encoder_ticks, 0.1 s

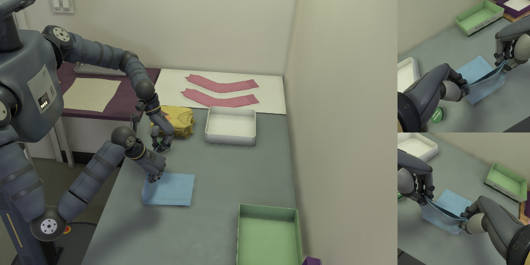R joints 31 23 -44 117 33 -92 57, 452 -34 138, -25 28 -93, 97 10 -23, 0, tips 16 38 125, 21 51 126, 3 48 125, -13 47 122, -28 49 109. L joints 48 44 -64 119 47 -74 69, 453 86 137, -25 -27 -93, -97 10 23, 0, tips 16 -39 125, 22 -53 126, 4 -49 127, -12 -47 121, -28 -49 109. Torso joints 763. Base. Camera 718 -981 1042, -9 79 -60, 99 12 1
2397,2312,1550,3376,2419,1005,2699,0,16,38,125,21,51,126,3,48,125,-13,47,122,-28,49,109,2591,2544,1315,3406,2579,1201,2838,0,16,-39,125,22,-53,126,4,-49,127,-12,-47,121,-28,-49,109,763,0,0,2048

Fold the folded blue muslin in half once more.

2432,2287,1559,3287,2465,997,2669,0,17,58,118,20,39,121,5,44,123,-13,47,122,-28,49,109,2613,2512,1321,3317,2651,1194,2792,0,17,-57,118,21,-41,122,5,-42,122,-12,-47,122,-28,-50,109,763,0,0,2048
